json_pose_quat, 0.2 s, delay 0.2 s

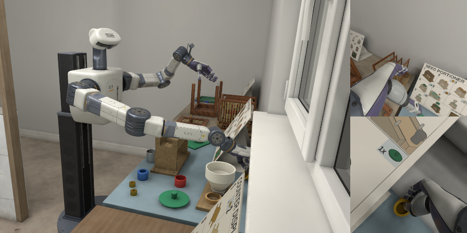R 852 -171 48, 31 9 -95, 91 26 32, 3, tips 15 39 124, 24 56 125, 6 57 125, -10 40 58, -21 40 53. L 567 313 353, 50 -50 -71, -71 -71 0, 96, tips 15 12 123, 21 -106 124, 4 -106 125, -13 -107 122, -28 -104 102. Base. Camera 816 -1314 585, -25 93 -28, 96 27 5
{"right": {"position": [0.852, -0.171, 0.048], "rotation": [0.099, 0.595, 0.787, 0.130], "gripper": 0.003, "thumb": [0.015, 0.039, 0.124], "index": [0.024, 0.056, 0.125], "middle": [0.006, 0.057, 0.125], "ring": [-0.010, 0.040, 0.058], "little": [-0.021, 0.040, 0.053]}, "left": {"position": [0.567, 0.313, 0.353], "rotation": [0.147, 0.854, -0.353, 0.353], "gripper": 0.096, "thumb": [0.015, 0.012, 0.123], "index": [0.021, -0.106, 0.124], "middle": [0.004, -0.106, 0.125], "ring": [-0.013, -0.107, 0.122], "little": [-0.028, -0.104, 0.102]}, "base": [0.000, 0.000, 0.000]}

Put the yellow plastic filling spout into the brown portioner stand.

{"right": {"position": [0.843, -0.173, 0.063], "rotation": [0.098, 0.595, 0.787, 0.129], "gripper": 0.000, "thumb": [0.016, 0.045, 0.122], "index": [0.023, 0.053, 0.124], "middle": [0.006, 0.054, 0.124], "ring": [-0.011, 0.041, 0.057], "little": [-0.021, 0.041, 0.052]}}
